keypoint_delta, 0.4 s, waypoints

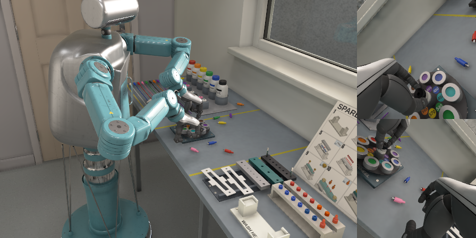R 46 652 1105, 0 100 0, 91 0 42, 28, tips 17 17 106, 16 76 107, 6 44 74. L 73 652 1306, 0 100 0, -93 0 -38, 9, tips 15 -30 124, 15 -64 126, 7 -45 62. Base. Camera 725, 1 45 89, 100 -1 0

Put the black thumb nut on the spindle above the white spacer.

R500500500504500502496500498t500500500i500500500m500500500 L500499500507499514492499484t501489497i502513496m500500500 B500500500
